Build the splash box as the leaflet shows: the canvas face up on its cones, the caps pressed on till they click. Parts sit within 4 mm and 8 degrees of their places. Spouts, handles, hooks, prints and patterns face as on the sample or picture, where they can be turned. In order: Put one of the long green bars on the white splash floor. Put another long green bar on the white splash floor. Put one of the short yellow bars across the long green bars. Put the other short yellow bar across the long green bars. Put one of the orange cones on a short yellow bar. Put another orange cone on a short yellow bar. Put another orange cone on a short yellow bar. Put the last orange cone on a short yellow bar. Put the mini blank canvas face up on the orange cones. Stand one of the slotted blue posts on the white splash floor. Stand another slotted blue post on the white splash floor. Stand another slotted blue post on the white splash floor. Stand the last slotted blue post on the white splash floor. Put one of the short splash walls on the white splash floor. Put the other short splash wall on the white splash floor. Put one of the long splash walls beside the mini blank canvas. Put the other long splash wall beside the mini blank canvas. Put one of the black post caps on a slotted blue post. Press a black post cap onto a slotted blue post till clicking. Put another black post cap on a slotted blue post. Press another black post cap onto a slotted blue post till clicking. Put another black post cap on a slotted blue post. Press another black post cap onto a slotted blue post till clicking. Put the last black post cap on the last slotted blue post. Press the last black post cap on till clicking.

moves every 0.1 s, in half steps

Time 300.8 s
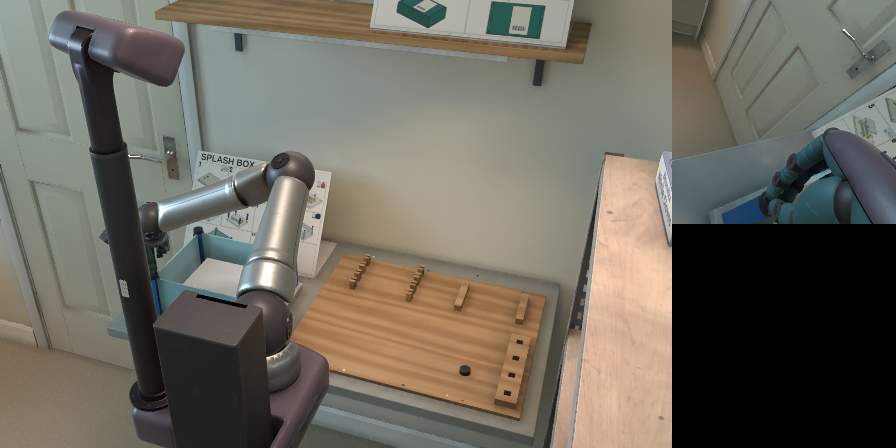C532 R385759616500600501466499594000t515540623i523551625m506552624r490540563l478540557e478673577

R503476497t501488500i501515501m500515501r500500502l501499502e508494496
R506458496t500484501i501514501m500516501l500499503
R523444489i500512500r500500502l500500502
R549442484500502500500t500496501i500505500m500503501l500500501
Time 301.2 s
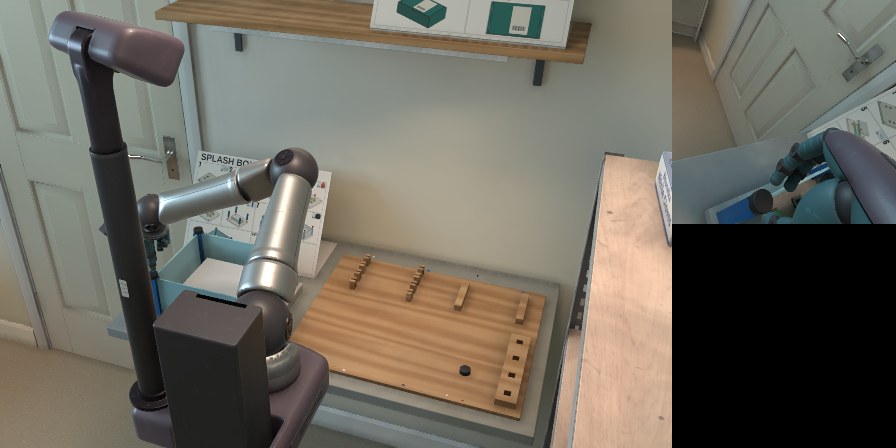C532 R387752616500600501466499594027t515526624i524567626m506569625r490540566l479539560e481670576

R585452476500506500500t500494500i500508500m500505500e575456463
R617468466500510500500e598458453
R642490460500512500500m500504500e613462441
R655504454500514500500e616466432
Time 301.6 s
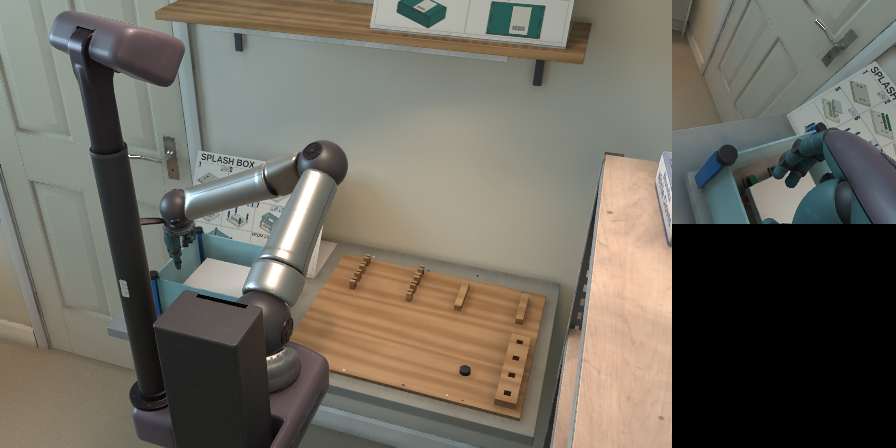C532 R404747611500600501470499595037t515521624i524573626m506573625r490540566l479539560e495663568

R659516453498514499500e615474425
R660522452498516499500e610480419
R660528452498518499500e609486412
R660530452500518500500e603490403
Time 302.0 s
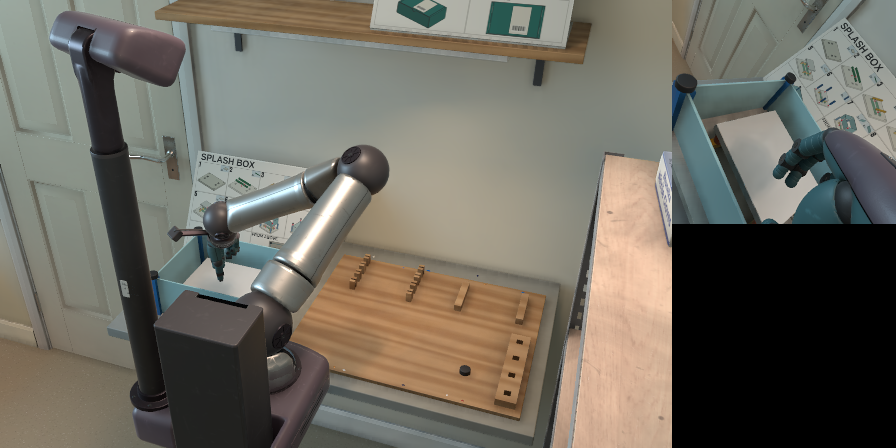C532 R434751603500600500480500598038t515521624i524573626m506573625r490540566l479539560e515659555

R660530452500518500500e598492395
R657528453500518500500e592494387
R657528453500520500500e584498379
R659530453500520500500e574500372
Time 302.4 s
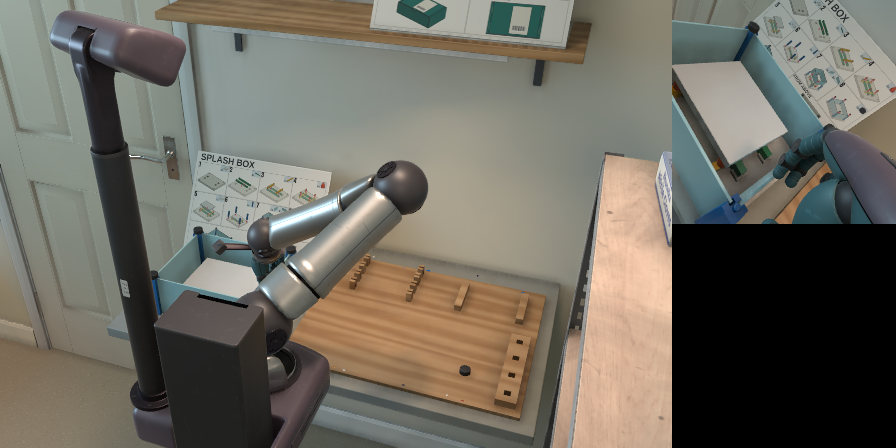C532 R461756596500600501491499600038t515521624i524573626m506573625r490540566l479539560e531658536

R660530452498520499500e564502366
R658528451498520499500e552502363
R658528451498520499500e538502365
R659528453501520498500e526500369
